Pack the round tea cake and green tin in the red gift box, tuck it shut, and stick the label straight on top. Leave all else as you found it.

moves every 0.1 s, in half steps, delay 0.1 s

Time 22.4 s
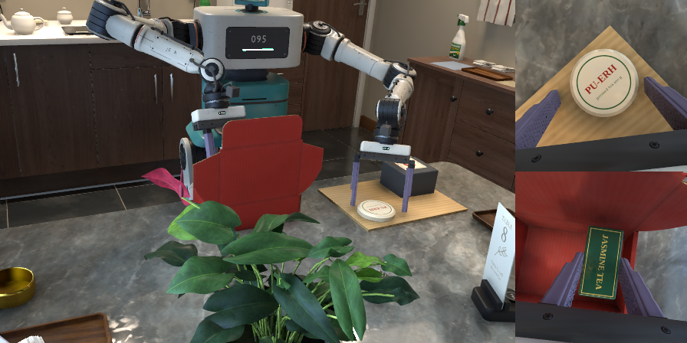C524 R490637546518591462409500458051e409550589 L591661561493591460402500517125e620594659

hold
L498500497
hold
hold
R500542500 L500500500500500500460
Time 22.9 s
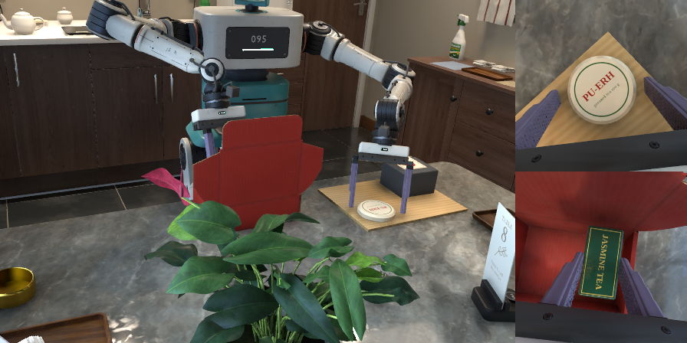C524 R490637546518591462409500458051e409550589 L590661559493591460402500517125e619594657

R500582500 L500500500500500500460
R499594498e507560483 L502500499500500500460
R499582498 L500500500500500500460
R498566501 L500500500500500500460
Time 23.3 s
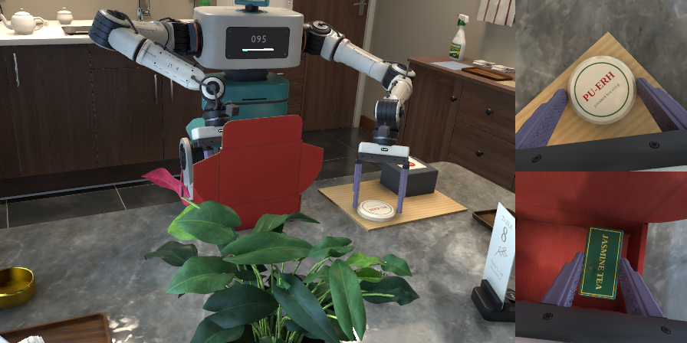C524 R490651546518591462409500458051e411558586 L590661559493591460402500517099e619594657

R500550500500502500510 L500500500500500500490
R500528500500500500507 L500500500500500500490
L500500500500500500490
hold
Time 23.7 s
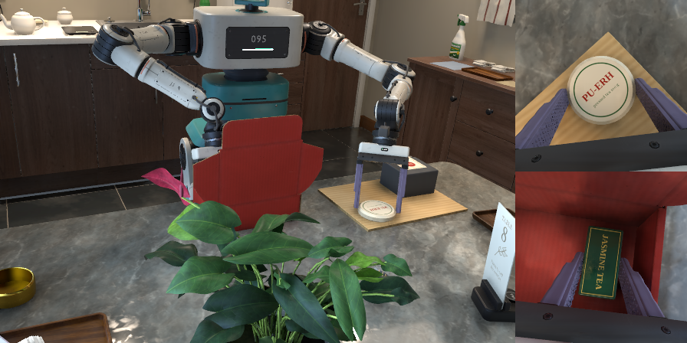C524 R490662546518591462409500458051e413565584 L590661559493591460402500517099e619594657

R500492500 L500494500
R500454500 L501466504
R500414500e482456513 L503434510e516468508
R493400500e477448519 L502418513e517460510
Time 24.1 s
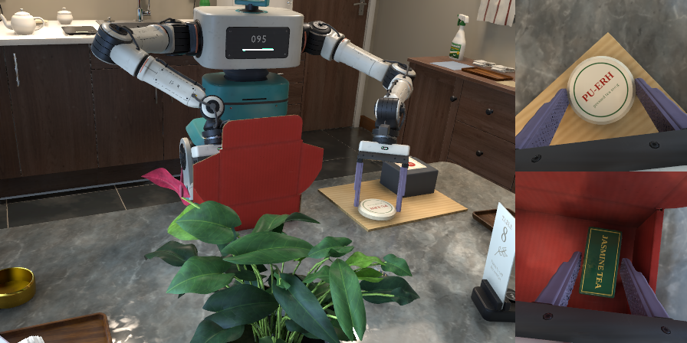C524 R490661546518591462409500458058e412563585 L590660559493592460402500517099e619593657

R482408498501496502490e466456524 L502418513
R457424491502488506500e452470532 L501420512
R433440489503480508494e436486541 L499424513
R422454487503474508500e434494545 L484436519500498500500
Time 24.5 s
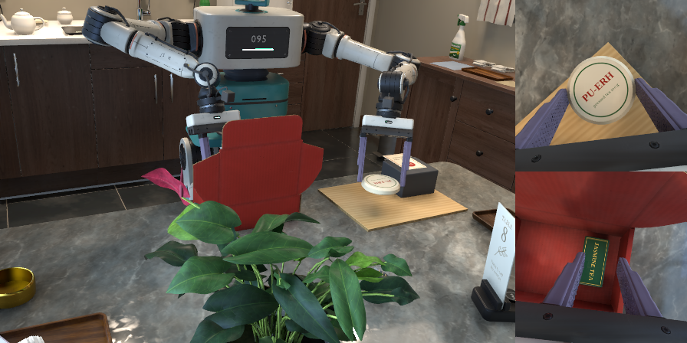C524 R485638545518591463411499454048e404554591 L591641562493591460401500517099e623585659

R421460485504472509500e440502543 L465450523500496500500
R432464487504470512500e457504533 L442472529500492500500
R450468489504468512500 L421490534501488502500
R473470493504468512500 L412500538501488502500
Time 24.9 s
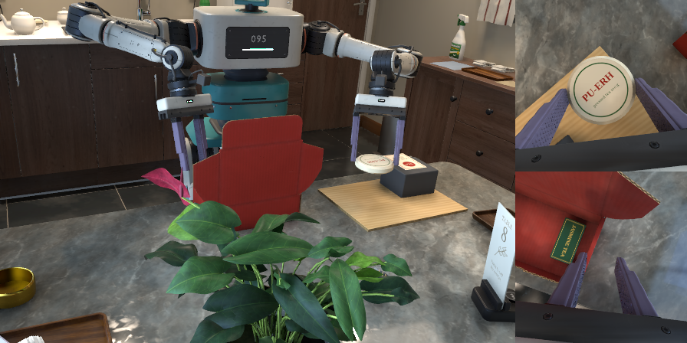C524 R470630543519593469421496439042e391554600 L585630566495591459401501515099e623581659

R488472497504468512500 L410502535500488500500
R498472497504466512500 L409502528500486500500
R502474496504464512500 L411504520501486502500
R504476495504464512500 L411506507501486502500
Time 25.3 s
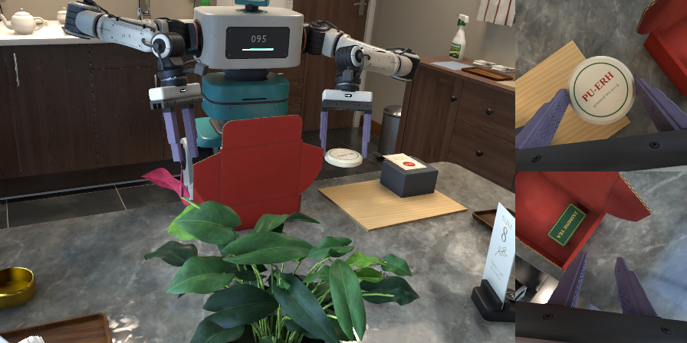C524 R465623542518595476439492421042e391553600 L566630574499591459400501505099e619582652

R502476496504466512500 L413506496501484502500e443500435
R502474496504466512500 L414508483500482500500
R502474496504466512500e528478487 L414510473498482501500
R504476495504466512500 L413512461498482501500
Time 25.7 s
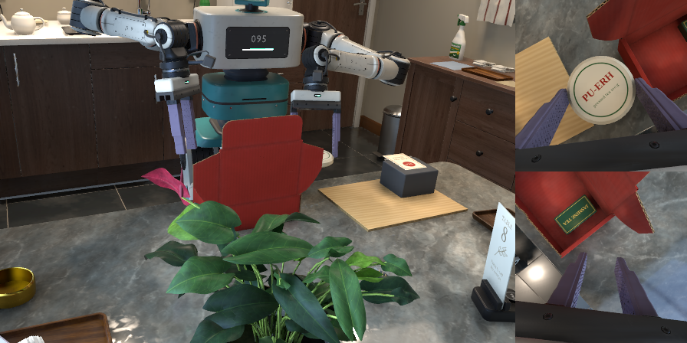C524 R465618541515597484463490408042e396550597 L547631575503591460400500492099e606583638

R505476494504464512500 L416514455500482500500
R507480490505464511500 L415514450500482500500
R512486482504466512500 L417514449498482501500
R517490473504466512500 L417514449497482502500e396492464
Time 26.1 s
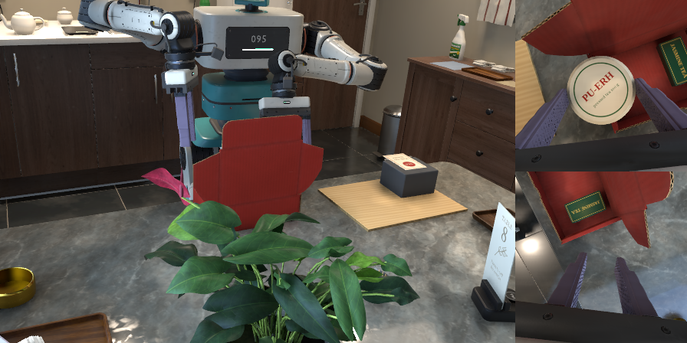C524 R466612540510599490490491401042e403546594 L528634566509592461402501478099e585584625

R523494464504466512500 L423512454498482501500
R527500456504466512500 L453506472498490501500
R533502450503464510500 L485502489
R538504446503464510500
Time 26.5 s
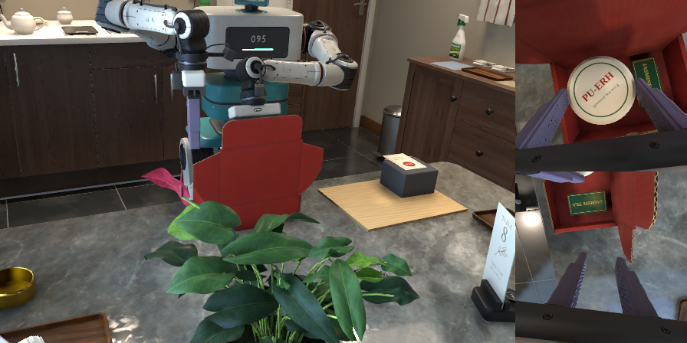C524 R471610531502600496520496402042e417546587 L510637556515592463407501464099e565583619

R534506448503468510500
R519504469500480507500
L498498501
R498500497
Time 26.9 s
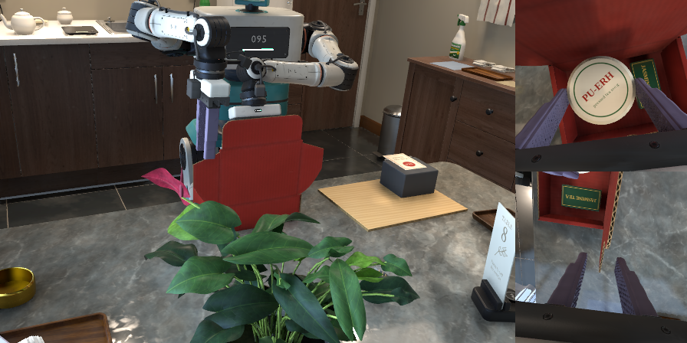C524 R478611522496600499542501409042e435549582 L511638556514591462406500465099e566583619

hold
hold
L502540499
L499582498
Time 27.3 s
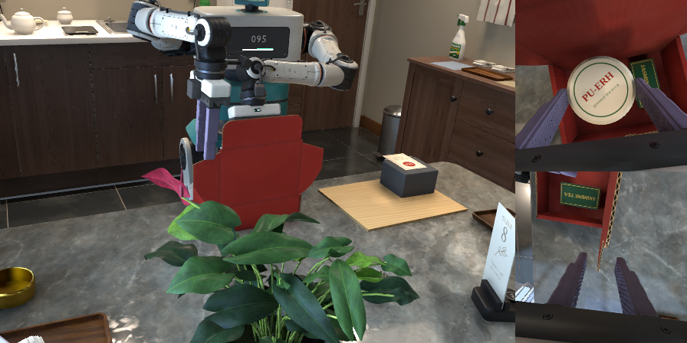C524 R478611522495600498542500409042e435549582 L510637556514591462406500465099e566583619

R500500500 L500594500
L500582500
L500566500
L500550500500500500510
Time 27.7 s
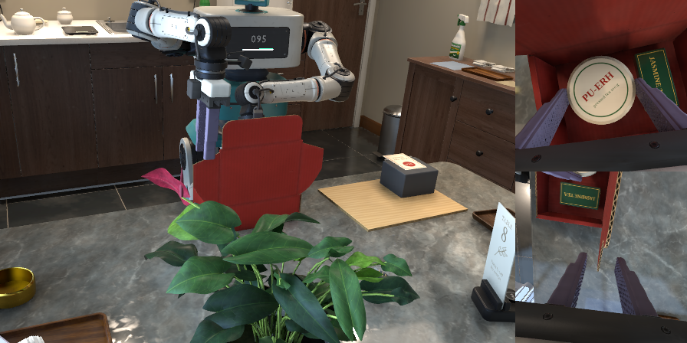C524 R478611522495600498542500409042e435549582 L510655555514591462406500465099e565593621

L498528501500500500508e497506502
hold
hold
hold
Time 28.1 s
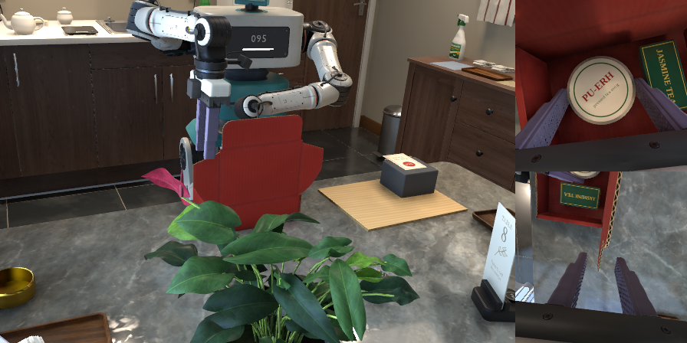C524 R478611522495600498542500409042e435549582 L510662556514591462406500465099e564595622

hold
L500492500
L498458504500508500500
L497422510500518500500
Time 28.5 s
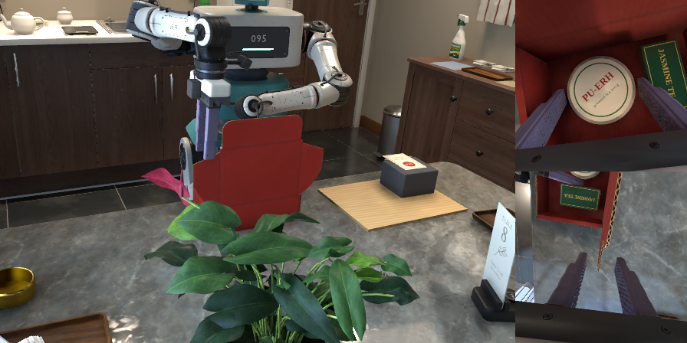C524 R478611522495600498542500409042e435549582 L510662556514591462406500465107e564595622

L499408513498522501500
L502412513498524501487
L513426515500526500500e546462502
L527442517500530500460e557466508
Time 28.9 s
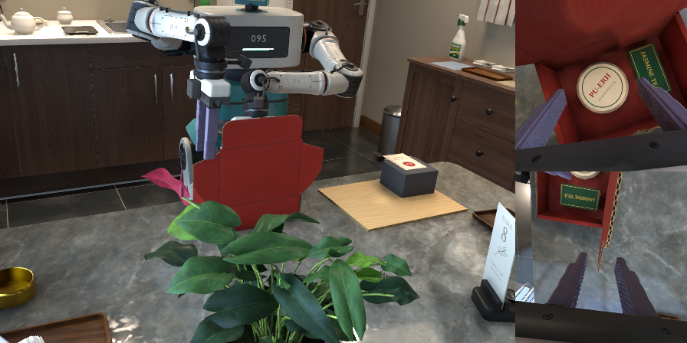C524 R478611522495600498542500409042e435549582 L510643558507591459402499480107e571588621

L540454521500532500500
L546462523500534500460
L549464524500534500460
L549466524500534500475
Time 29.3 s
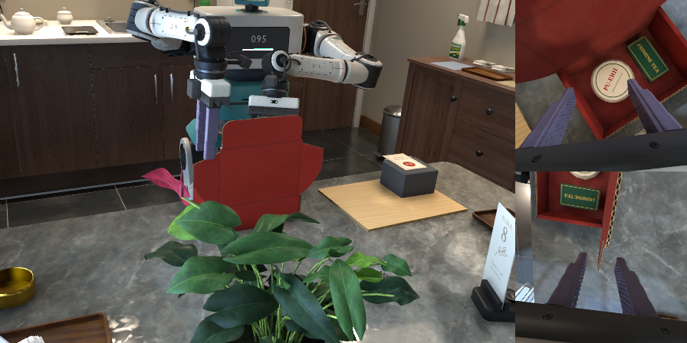C524 R478611522495600498542500409042e435549582 L518632562497591458400499504067e586582625

L548466522500534500500
L549466524500534500500
L549464524500536500500
L549464524500536500500
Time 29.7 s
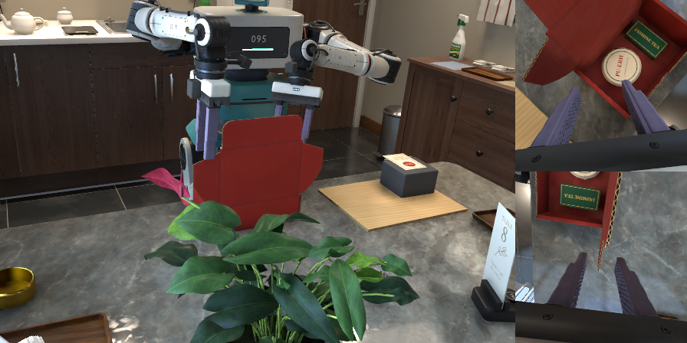C524 R478611522495600498542500409042e435549582 L529625568486590459405499530051e601580633

L549466524500534500500
L548468522498534501500
L545470512498536501500
L540476501500536500500
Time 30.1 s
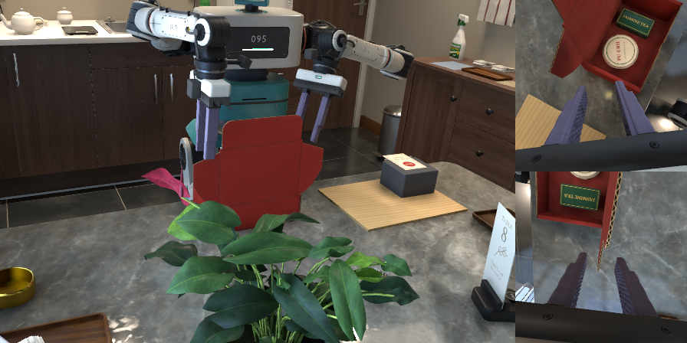C524 R478611522495600498542500409042e435549582 L540617573475590463416499555042e612579643

L536484484500534500500
L531490471500534500500
L527498459499536498500
L523502447497536500500
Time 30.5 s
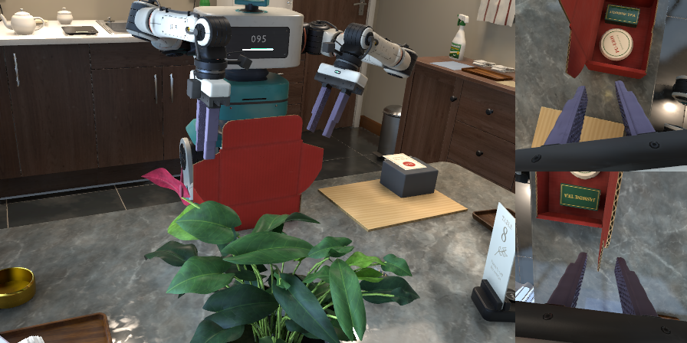C524 R478611522495600498542500409042e435549582 L548613570466589471434499575042e614578645

L522504438497534500500e464486460
Re502492503 L519506440497532500500
L510504463497520500500
L503502488
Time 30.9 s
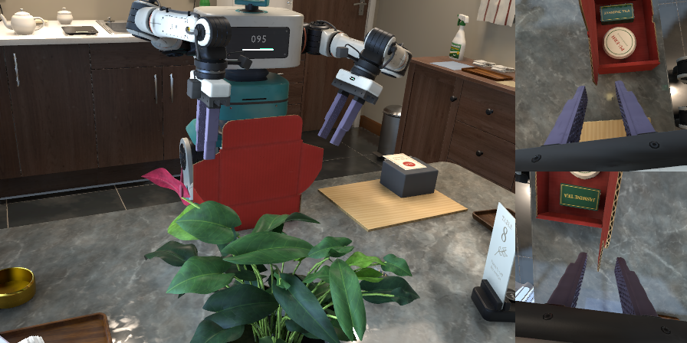C524 R478611522495600498542500409042e435548583 L552613558459589480456499590042e607576637

hold
hold
R499528498 L488528494
R496554498 L476552490
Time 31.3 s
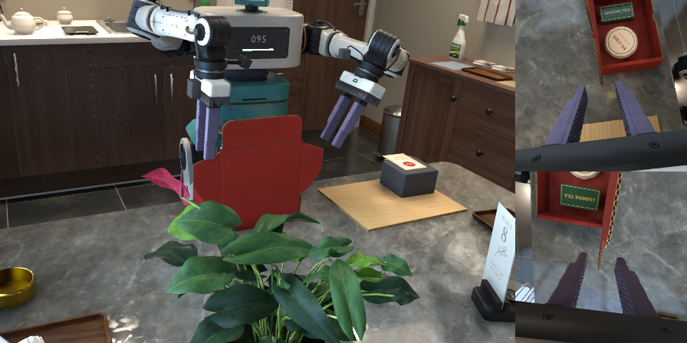C524 R478611522495600498542500409042e435548583 L553614556458589481458500591042e606576636

R496564498 L472558488
R496556498 L475552489
R498532501 L477548489
R500510500 L480544490
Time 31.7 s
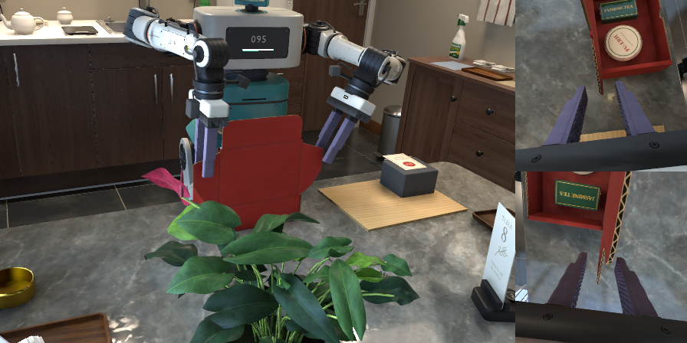C524 R477623521495600498542500409042e433553581 L547625554459589481458500591042e603582635

L487526495
L496510498
hold
hold
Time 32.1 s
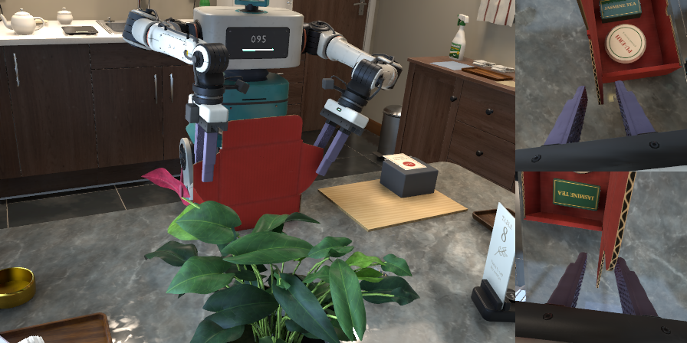C524 R477625521495600498542500409042e433554581 L544631553459589481458500591042e601585634

R500500500500500500460 L501498502500500500460
R500500500500500500460 L501498502500500500460
R500500500500500500460 L502500499500500500460
hold
L500500500
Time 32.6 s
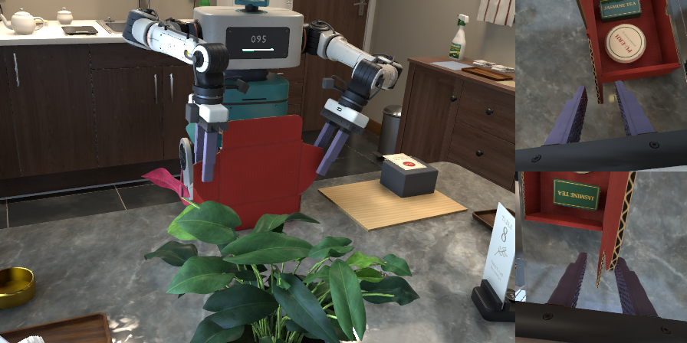C524 R477625521495600498542500409042e433554581 L545631553459589481458500591042e601585634

R500500500500500500478 L498500501500500500476
hold
hold
R500500500500502500500 L500500500500498500500
R497500507500516500500 L496500505500484500500
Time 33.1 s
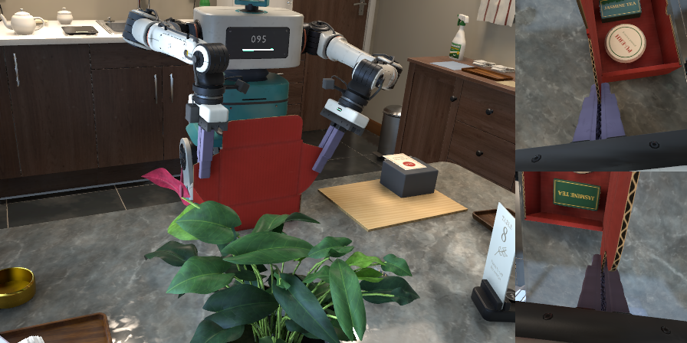C524 R477625521495600498542500409002e433554581 L545631553459589481458500591002e601585634

R495500511499532498500 L493500510499470498500
R495500513499538498500e488486504 L490500514499464498500
R498500514500538500500e493486505 L490500514500462500500
R498500514500538500500 L491500511500462500500
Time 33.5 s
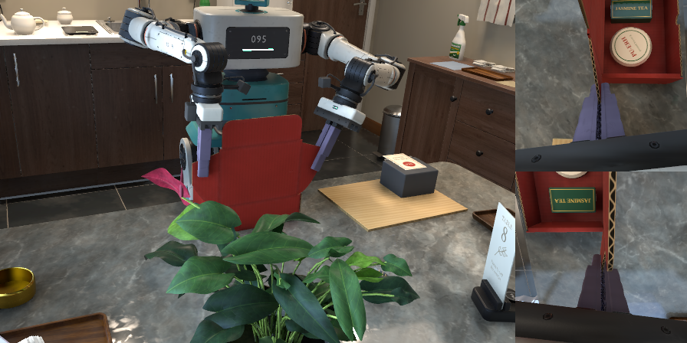C524 R476625523496600498524499403002e431553582 L543631555463589473442501581002e605586637

R498500514500538500500 L490500510500462500500e509492506
R499500516500538500500 L487500509500462500500
R500500514499538498500 L487500509497462500500
R502500516499538498500 L487500509497462500500
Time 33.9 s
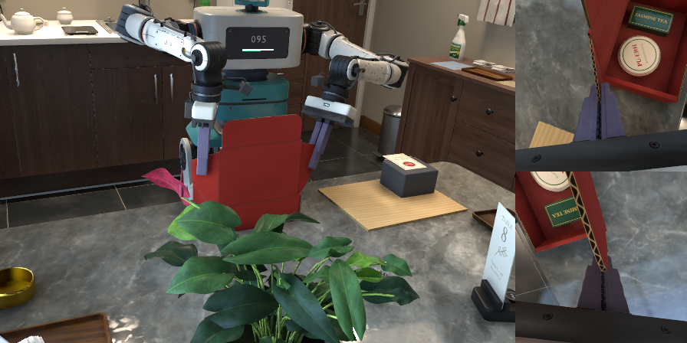C524 R476625526496600499496498400002e428551583 L541631557473589462421502561002e607585639

R502500516499538498500 L484500509497464500500
R502502516499538498500 L484502509497464500500
R503502515498538497500e489488505 L485502506497462500500
R503502515498538497500 L483502504497462500500
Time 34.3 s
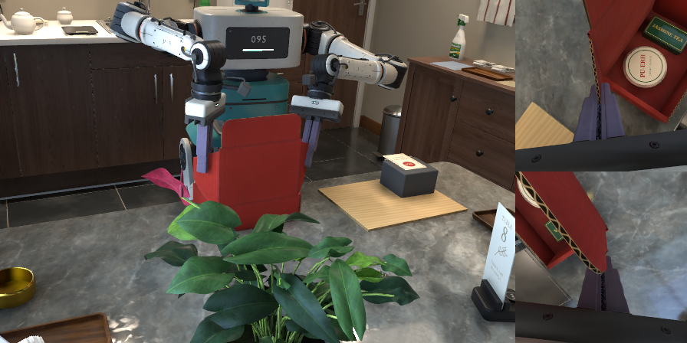C524 R476625530497600498467497406002e425550584 L538631559485587454407503536002e605585638

R506502515498538497500 L485502506497464500500
R506502515498538497500 L485504506496464501500
R506502515497538495500 L483504504493464500500
R506504515495536493500 L482504503493464500500
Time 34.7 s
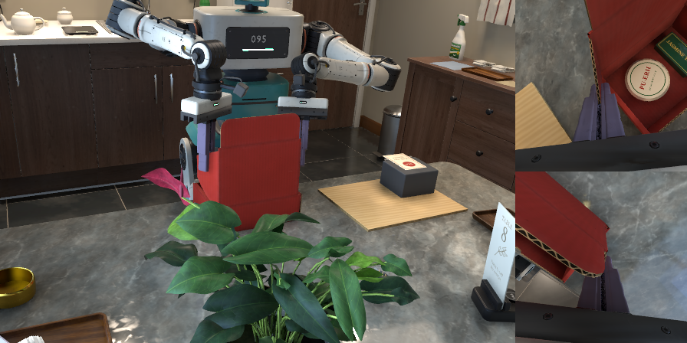C524 R477625533499600496442496419002e422548585 L535632560499586448400504508002e599586633

R506504515494536492500 L482504503491464501500
R506504515494536492500e480490510 L482504503490464500500
R508504514494536492500e483488510 L484506502490466500500
R506506515492534489500e477490512 L484508502487468499500
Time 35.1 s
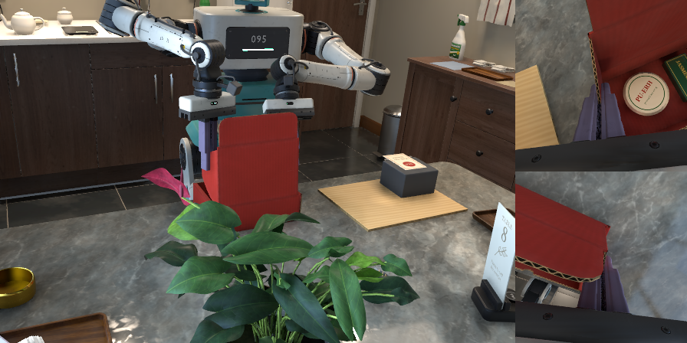C524 R478626536503600491421496438002e418547587 L531633561514582444402503480002e590588628

R503510515488530487500 L483512504482470498500
R498514518481524484500 L486514508477476495500
R495518521476518483500e440516523 L487516509473484493500e468516493
R495522521473510483500e434532525 L491520511470492489500e476516497
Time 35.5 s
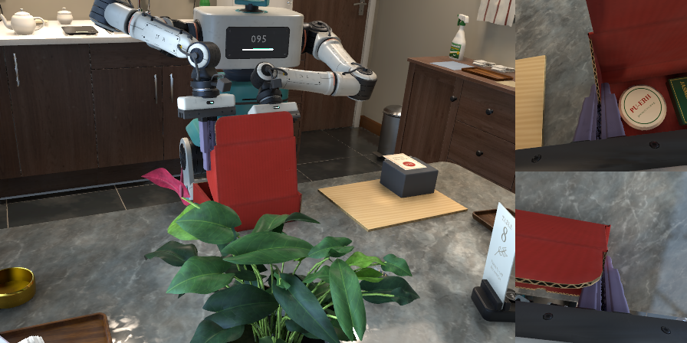C524 R479628539509597479409499458002e410545590 L528635561529573438409500458002e581592625

R492524520471504484500e434544525 L494522512468498486500e480520500
R491526519468498486500e440552526 L495522511468502483500e481522501
R492524516470496489500 L497522510471504484500e481520501
R496516508483496493500 L497514507483502490500
